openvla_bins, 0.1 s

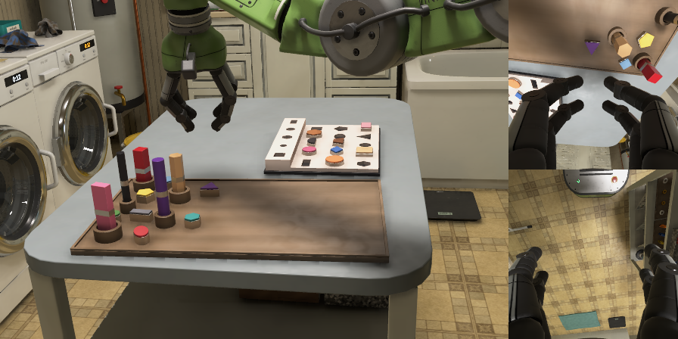R 568 -57 804, 5 93 37, -94 -8 33, 126, tips 18 -74 147, 18 74 147, -18 74 147, -18 -74 147. L -79 -82 960, 7 80 60, -100 4 6, 25, tips 18 21 146, 18 -21 146, -18 -21 146, -18 21 146. Base. Camera 401, -5 -93 -37

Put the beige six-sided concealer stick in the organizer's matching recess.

128 128 128 128 128 128 255 128 128 128 128 128 128 128 128 128 128 128 128 120 134 125 126 133 130 52 128 128 128 128 128 128 128 128 128 128 128 128 128 128 128
